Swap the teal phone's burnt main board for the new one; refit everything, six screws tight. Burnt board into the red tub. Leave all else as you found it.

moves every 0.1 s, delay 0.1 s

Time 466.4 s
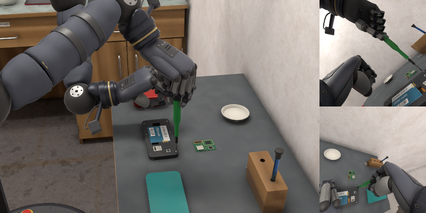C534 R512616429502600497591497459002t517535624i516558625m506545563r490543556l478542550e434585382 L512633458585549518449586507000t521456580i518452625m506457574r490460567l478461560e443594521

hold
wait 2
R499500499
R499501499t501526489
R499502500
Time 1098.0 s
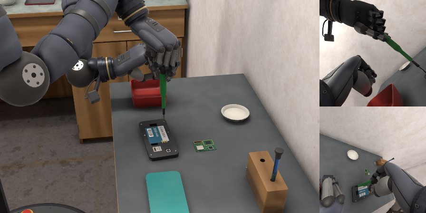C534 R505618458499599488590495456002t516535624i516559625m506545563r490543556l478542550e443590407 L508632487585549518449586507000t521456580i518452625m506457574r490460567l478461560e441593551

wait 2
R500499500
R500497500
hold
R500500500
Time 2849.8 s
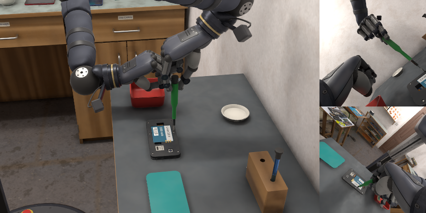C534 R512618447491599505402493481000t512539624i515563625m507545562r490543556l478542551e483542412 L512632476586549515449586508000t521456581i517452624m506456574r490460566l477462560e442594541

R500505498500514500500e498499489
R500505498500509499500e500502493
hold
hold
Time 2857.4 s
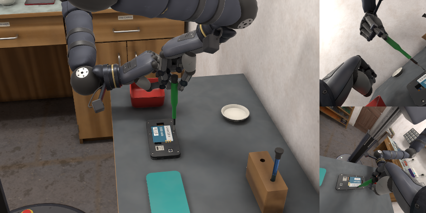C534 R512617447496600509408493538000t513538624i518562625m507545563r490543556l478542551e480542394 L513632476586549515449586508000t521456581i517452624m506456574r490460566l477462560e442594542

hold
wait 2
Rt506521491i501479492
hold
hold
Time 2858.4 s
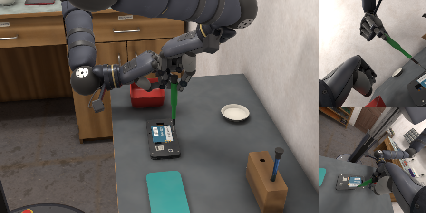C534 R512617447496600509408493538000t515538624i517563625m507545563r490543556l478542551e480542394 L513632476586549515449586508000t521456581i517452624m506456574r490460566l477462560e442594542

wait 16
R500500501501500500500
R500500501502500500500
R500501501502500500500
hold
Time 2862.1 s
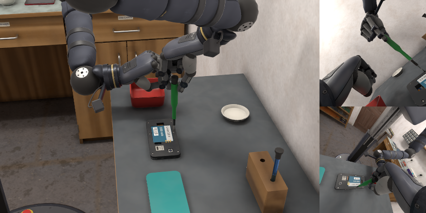C534 R512618447497599511408493538000t515539624i517563625m507545563r490543556l478542551e479543395 L512632476586549515449586508000t521456581i517452624m506456574r490460566l477462560e442594541

R501505499
R501506499500501500500
R500506499500506500500
R500506498500511500500
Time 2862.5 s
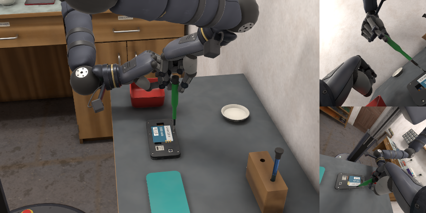C534 R513618447497599512409492541000t515539624i517563625m507545563r490543556l478542551e479544394 L512632476586549515449586508000t521456581i517452624m506456574r490460566l477462560e442594541

R500505498499513500500
R500505498499513500500
R499505498500509500500
hold
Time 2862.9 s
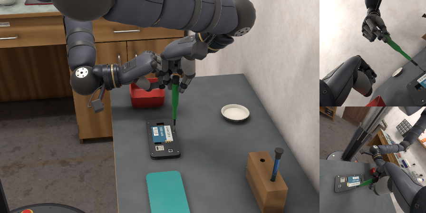C534 R513618447499599511417493555000t514539624i517563625m507545563r490543556l478542551e477544390 L512632476586549515449586508000t521456581i517452624m506456574r490460566l477462560e442594541

hold
hold
R500506499500506500500e497500494
R499506497500512500500e495499487
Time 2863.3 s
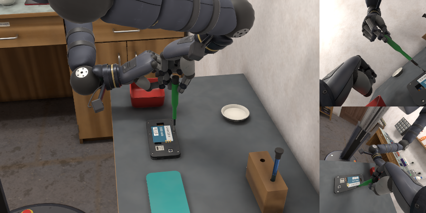C534 R513618447499599512419492558000t514539624i517563625m507545563r490543556l478542551e476544388 L512632476586549515449586508000t521456581i517452624m506456574r490460566l477462560e442594541

R499505496499514500500
R499505497499514500500
R500505499500509500500
hold
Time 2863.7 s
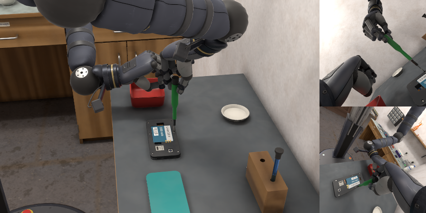C534 R512618446501599512430493571000t514539624i517563625m507545563r490543556l478542551e474544383 L512632476586549515449586508000t521456581i517452624m506456574r490460566l477462560e442594541

hold
hold
R499504499
R499502500
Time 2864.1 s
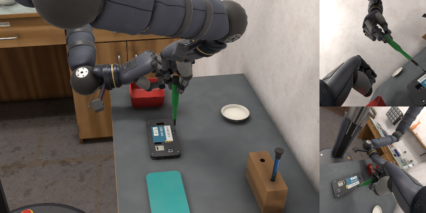C534 R512618446501599512431492572000t514539624i517563625m507545563r490543556l478542551e474544382 L512632476586549515449586508000t521456581i517452624m506456574r490460566l477462560e442594541

R499501500t506520492
R499500501
R500498501
R500496500
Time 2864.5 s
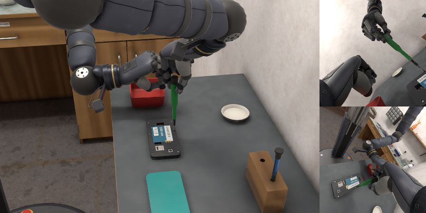C534 R512618447501599512431493572000t516538624i517563625m507545563r490543556l478542551e474544382 L513632476586549515449586508000t521456581i517452624m506456574r490460566l477462560e442594542

hold
hold
R499500501
hold
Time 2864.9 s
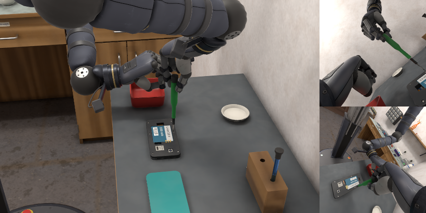C534 R512617446501599512431493572000t517538624i517563625m507545563r490543556l478542551e474543381 L513632476586549515449586508000t521456581i517452624m506456574r490460566l477462560e442594542

R500501501
R500501500
hold
Rt501520492i502478491
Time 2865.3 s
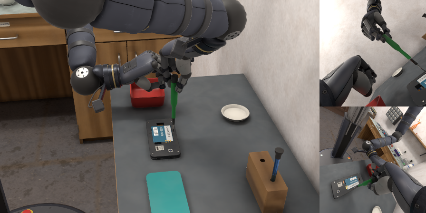C534 R512617447501599512431493572000t517538624i517563625m507545563r490543556l478542551e474543381 L513632476586549515449586508000t521456581i517452624m506456574r490460566l477462560e442594542

hold
hold
R500499500500490499500
R500499501500479499500
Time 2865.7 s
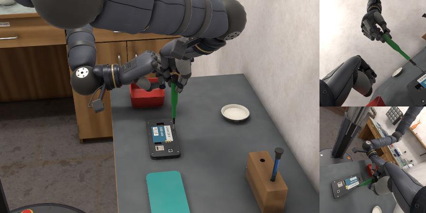C534 R512617446501599512430493571000t516538624i515562625m507545562r490543556l478542551e474543381 L513632476586549515449586508000t521456581i517452624m506456574r490460566l477462560e442594542

R501499502500467499500e516497534
R502500502500458500500
R502499503500454500500
R500500503499455500500e512495545
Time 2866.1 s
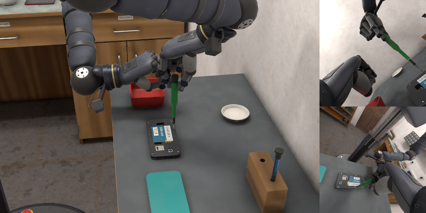C534 R512617447495599512402493518000t516538624i515562625m507545562r490543556l478542551e481543399 L513632476586549515449586508000t521456581i517452624m506456574r490460566l477462560e442594541

R500499502499463500500
R500499501499473500500
R500500500500485500500t500520492
R500501499
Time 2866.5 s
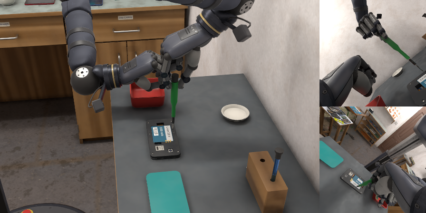C534 R512617448491599508403493478000t516538624i515562625m507545562r490543556l478542551e483541409 L513632476586549515449586508000t521456581i517452624m506456574r490460566l477462560e442594541

R500501499
R499501500
hold
hold
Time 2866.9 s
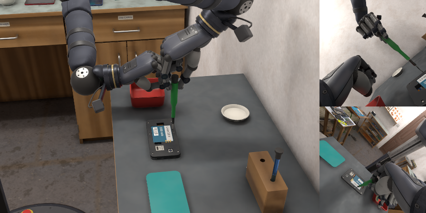C534 R512617447491599508403493476000t515538624i515562625m507545562r490543556l478542551e483541410 L513632476586549515449586508000t521456581i517452624m506456574r490460566l477462560e442594541

hold
hold
hold
hold
R500500500
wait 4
Rt500520492i504478491
hold
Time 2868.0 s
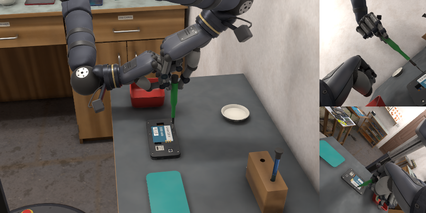C534 R512618447491599508403493476000t515538624i515562625m507545562r490543556l478542551e483542410 L513632476586549515449586508000t521456581i517452624m506456574r490460566l477462560e442594542

hold
hold
hold
hold
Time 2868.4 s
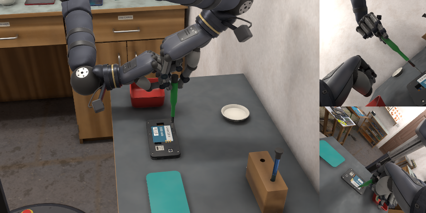C534 R512618447491599508403493476000t512538624i515562625m507545562r490543556l478542551e483542410 L513632476586549515449586508000t521456581i517452624m506456574r490460566l477462560e442594541

hold
Rt504521492
hold
hold
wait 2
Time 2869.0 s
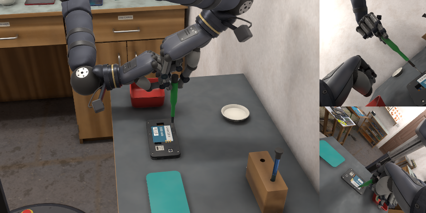C534 R512618447491599508403493476000t512538624i515562625m507545562r490543556l478542551e483542410 L513632476586549515449586508000t521456581i517452624m506456574r490460566l477462560e442594541

hold
hold
hold
hold
Rt505521492i504479492
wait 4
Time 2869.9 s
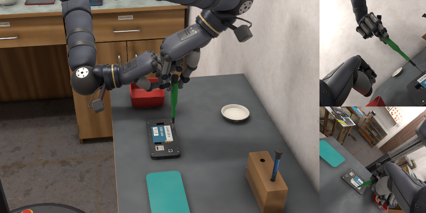C534 R512618447491599508403493476000t512538624i517562625m507545563r490543556l478542551e483542410 L513632476586549515449586508000t521456581i517452624m506456574r490460566l477462560e442594541

hold
hold
Rt506521492
hold
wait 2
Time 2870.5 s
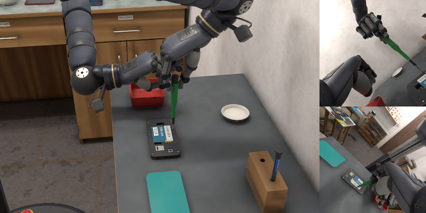C534 R512618447491599508403493476001t513538624i517562625m507545563r490543556l478542551e483542410 L513632476586549515449586508000t521456581i517452624m506456574r490460566l477462560e442594541

hold
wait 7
Rt506522491
hold
hold
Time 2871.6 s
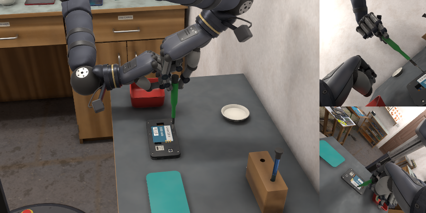C534 R512618447491599508403493476001t514538624i517562625m507545563r490543556l478542551e483542410 L513632476586549515449586508000t521456581i517452624m506456574r490460566l477462560e442594541

hold
hold
hold
hold
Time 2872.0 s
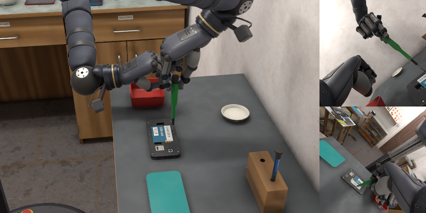C534 R512618447491599508403493476001t516538624i517562625m507545563r490543556l478542551e483542410 L513632476586549515449586508000t521456581i517452624m506456574r490460566l477462560e442594541

hold
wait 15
R499500500500500498500
R498499501500500497500
R499499500500500497500
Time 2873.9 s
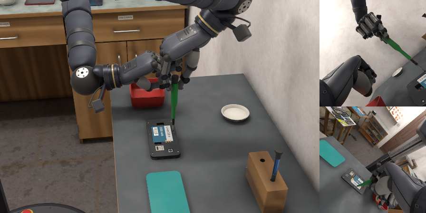C534 R512618448493599508403495476001t516537624i517562625m507545563r490543556l478542551e483541409 L513632476586549515449586508000t521456581i517452624m506456574r490460566l477462560e442594541

R500500500
R500501500
hold
hold
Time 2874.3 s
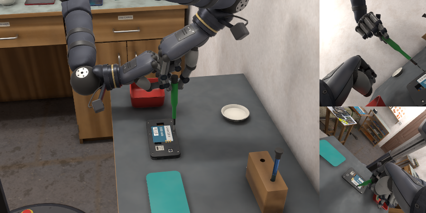C534 R512618448495600508403497476001t516537624i517562625m507545563r490543556l478542551e483541407 L513632476586549515449586508000t521456581i517452624m506456574r490460566l477462560e442594541

hold
hold
R499500500
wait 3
R500501500
R500502500
R500502500
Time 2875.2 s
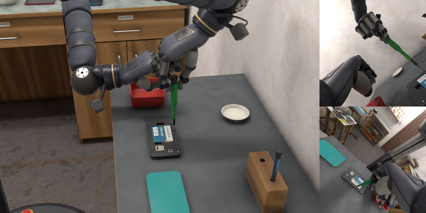C534 R512618448495600508403497476001t516537624i517562625m507545563r490543556l478542551e483541407 L513632476586549515449586508000t521456581i517452624m506456574r490460566l477462560e442594541

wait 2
R500503500
R500504500
R500505500
R501506500500501500500
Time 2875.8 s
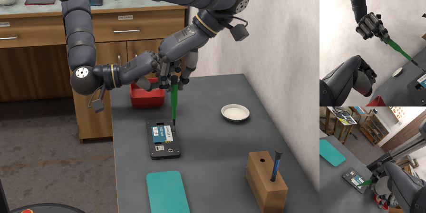C534 R512618448495600508403497476001t515538624i517562625m507545563r490543556l478542551e483541408 L512632476586549515449586508000t521456581i517452624m506456574r490460566l477462560e442594541

R501506499500506500500
R501505499500511500500
R500505498500514500500e499501491
R500505498500513500500
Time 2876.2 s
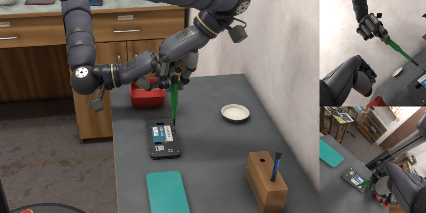C534 R512618448495600509401497484000t515538624i517562625m507545563r490543556l478542551e483542407 L512632476586549515449586508000t521456581i517452624m506456574r490460566l477462560e442594541

R500505498500509500500
hold
R500505500
hold
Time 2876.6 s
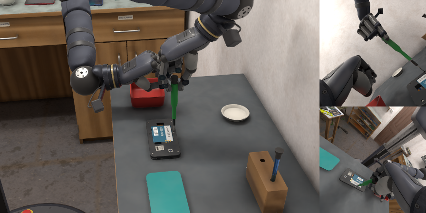C534 R512618447496599509400497497000t514538624i517562625m507545563r490543556l478542551e482542404 L512632476586549515449586508000t521456581i517452624m506456574r490460566l477462560e442594541

R500505499500501500500
R500505499500506500500
R500505498500511500500
R500505498500514500500
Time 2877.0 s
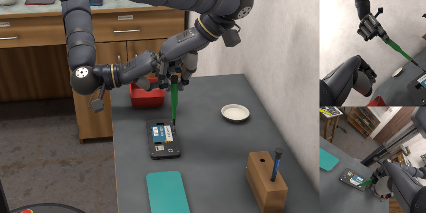C534 R512618448497599510400497502000t514538624i517562625m507545563r490543556l478542551e482542402 L512632476586549515449586508000t521456581i517452624m506456574r490460566l477462560e442594541

R501505498500514500500
R501505498500509500500
R500505500
hold
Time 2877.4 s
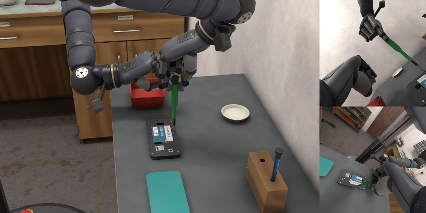C534 R512618447498599510402497517000t513538624i518562625m507545563r490543556l478542551e481543399 L512632476586549515449586508000t521456581i517452624m506456574r490460566l477462560e442594541

hold
R500505498500506500500
R500505497500512500500
R500505497500514500500t507522491
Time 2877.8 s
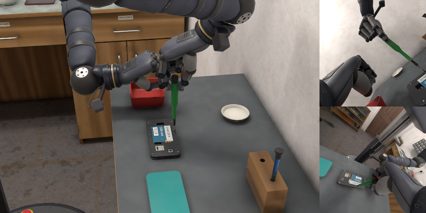C534 R512618448499599510402497520000t514538624i518562625m507545563r490543556l478542551e481543398 L512632476586549515449586508000t521456581i517452624m506456574r490460566l477462560e442594541

R500505498500514500500e496502488
R500505499500509500500e498500493
hold
hold
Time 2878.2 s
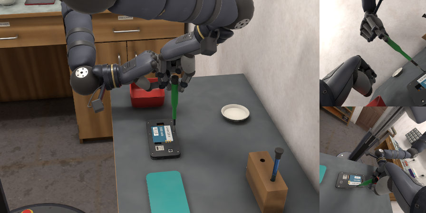C534 R512618447500599510407496537000t514538624i518562625m507545563r490543556l478542551e479543393 L512632476586549515449586508000t521456581i517452624m506456574r490460566l477462560e442594541

hold
R500504499
R499502499
R499501500t508522491i501480492
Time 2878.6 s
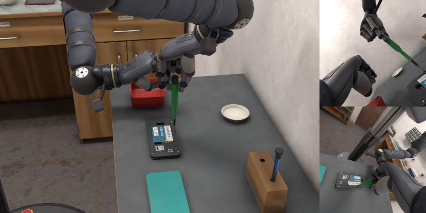C534 R512618447500599510407496537000t514538624i518562625m507545563r490543556l478542551e479543393 L512632476586549515449586508000t521456581i517452624m506456574r490460566l477462560e442594541

R500500501
R500498501
R500496501t502522491i503480493
hold
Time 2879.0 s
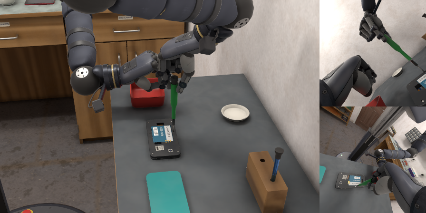C534 R512618447500599510407497537000t520538624i515562625m507545562r490543556l478542551e479542392 L513632476586549515449586508000t521456581i517452624m506456574r490460566l477462560e442594541

hold
R500500499500500501500t498521491
hold
hold
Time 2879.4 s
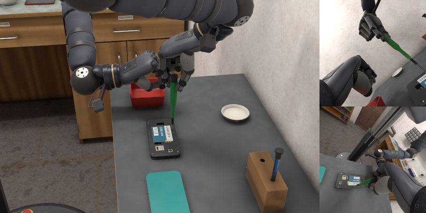C534 R512617447500599510407496538000t520538624i515562625m507545562r490543556l478542551e479542392 L513632476586549515449586508000t521456581i517452624m506456574r490460566l477462560e442594541

R500501501t499521492i504478492
hold
Rt499520491
hold
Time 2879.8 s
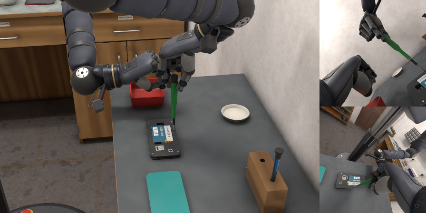C534 R512617447500599510407496537000t518539624i515563625m507545562r490543556l478542551e479542393 L513632476586549515449586508000t521456581i517452624m506456574r490460566l477462560e442594541

hold
hold
R500501501
Rt500520492i504478491
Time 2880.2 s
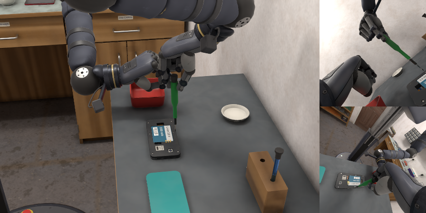C534 R512617447500599510407496537000t516538624i516563625m507545562r490543556l478542551e479542393 L513632476586549515449586508000t521456581i517452624m506456574r490460566l477462560e442594541

hold
hold
R500499499501500502500
R500499498502500503500
